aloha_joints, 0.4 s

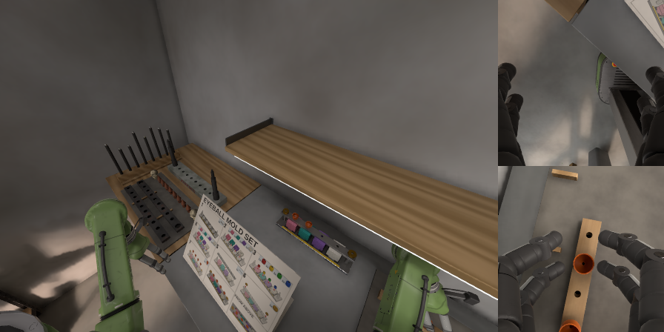R joints 35 -29 71 68 99 127 -64, 309 -533 86, -26 -52 -82, -90 44 1, 36, tips 19 -26 147, 18 26 146, -18 26 147, -18 -26 147. L joints 32 -39 95 62 75 -165 133, 369 379 137, 0 0 -100, 0 -100 0, 126, tips 18 74 147, 18 -74 147, -18 -74 147, -18 74 147. Torso joints 734. Base. Camera 119 6 746, 80 6 -59, 7 -100 0
[0.564, -0.672, 1.655, 1.083, 1.315, -2.880, 2.322, 1.00, 0.018, 0.074, 0.147, 0.018, -0.074, 0.147, -0.018, -0.074, 0.147, -0.018, 0.074, 0.147, 0.612, -0.499, 1.232, 1.184, 1.736, 2.209, -1.110, 0.28, 0.019, -0.026, 0.147, 0.018, 0.026, 0.146, -0.018, 0.026, 0.147, -0.018, -0.026, 0.147, 0.734, 0.000, 0.000, 0.000]

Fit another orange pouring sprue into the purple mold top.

[0.563, -0.673, 1.655, 1.083, 1.315, -2.880, 2.322, 1.00, 0.018, 0.074, 0.147, 0.018, -0.074, 0.147, -0.018, -0.074, 0.147, -0.018, 0.074, 0.147, 0.618, -0.502, 1.224, 1.192, 1.733, 2.199, -1.090, 0.28, 0.019, -0.026, 0.147, 0.018, 0.025, 0.146, -0.018, 0.026, 0.147, -0.018, -0.026, 0.147, 0.734, 0.000, 0.000, 0.000]
